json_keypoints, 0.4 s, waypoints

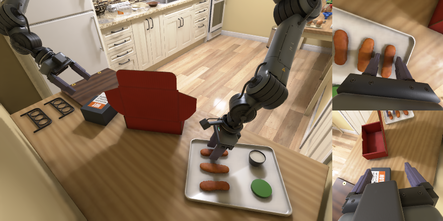R 400 -191 1083, -13 68 -72, 98 19 0, 94. L 376 329 886, 10 -28 -96, -94 -35 1, 45. Base. Camera 809 366 1430, -69 -34 -64, -40 92 -6
{"right": {"points": [416.2, -273.1, 1169.1, 344.6, -202.2, 1082.6, 456.3, -180.7, 1082.6]}, "left": {"points": [364.3, 362.7, 1000.3, 345.7, 317.9, 885.9, 406.6, 340.7, 885.5]}, "base": [0.0, 0.0, 0.000]}

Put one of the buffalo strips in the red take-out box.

{"right": {"points": [415.1, -272.8, 1169.7, 344.5, -201.4, 1082.7, 456.4, -181.3, 1082.7]}, "left": {"points": [363.5, 363.2, 996.0, 348.1, 319.4, 881.5, 403.5, 339.6, 881.5]}, "base": [-0.4, 0.3, 0.000]}
